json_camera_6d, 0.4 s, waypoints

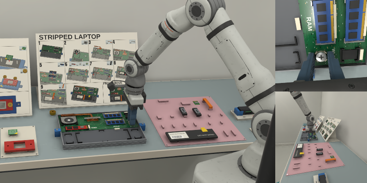R -24 107 1749, -8 89 46, -26 -46 85, 23. Base. Camera 923, 8 -89 -46
{"arm": {"position": [-0.024, 0.107, 1.749], "rotation": [-0.961, 0.049, -0.272, -0.264, -0.460, 0.848], "gripper": 0.023}, "base": [0.000, 0.000, 0.000]}

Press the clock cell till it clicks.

{"arm": {"position": [-0.022, 0.103, 1.747], "rotation": [-0.961, 0.049, -0.272, -0.264, -0.459, 0.848], "gripper": 0.023}, "base": [0.000, 0.000, 0.000]}
